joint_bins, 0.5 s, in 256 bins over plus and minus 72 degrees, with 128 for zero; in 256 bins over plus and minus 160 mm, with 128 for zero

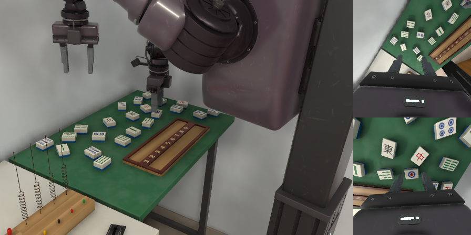R joints 94 35 -118 90 -64 4 -59, 505 -193 45, 0 0 -100, 39 -92 0, 51. L joints 122 23 -120 91 -73 29 109, 524 120 247, 0 0 -100, -71 -71 0, 52. Torso joints 743. Base. Camera -237 686 568, 53 -72 -44, -78 -62 6

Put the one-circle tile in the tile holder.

124 127 127 126 131 126 126 117 128 128 128 128 128 128 128 121 128 128 128 128
